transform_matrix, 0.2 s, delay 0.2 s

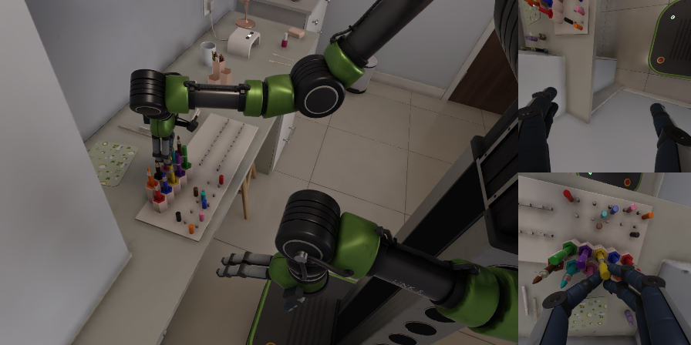R 585 -47 150, -3 12 -99, -24 96 12, 2, tips 0 -11 145, 12 13 147, -12 4 145. L 246 222 206, 47 0 -88, -88 0 -47, 126, tips 0 75 145, 12 -74 147, -12 -74 147. Base. Camera 231 463 785, 13 -65 -75, -95 -31 11
right matrix: -0.971 -0.239 -0.028 0.585 -0.240 0.964 0.116 -0.047 -0.001 0.120 -0.993 0.150; gripper: 0.002; thumb: 0.000 -0.011 0.145; index: 0.012 0.013 0.147; middle: -0.012 0.004 0.145
left matrix: 0.001 -0.883 0.469 0.246 -1.000 -0.002 -0.002 0.222 0.002 -0.469 -0.883 0.206; gripper: 0.126; thumb: 0.000 0.075 0.145; index: 0.012 -0.074 0.147; middle: -0.012 -0.074 0.147
base: 0.000 0.000 0.000

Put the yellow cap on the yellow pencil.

right matrix: -0.970 -0.240 -0.025 0.584 -0.242 0.963 0.117 -0.047 -0.004 0.120 -0.993 0.130; gripper: 0.003; thumb: 0.000 -0.012 0.145; index: 0.012 0.014 0.147; middle: -0.012 0.005 0.145
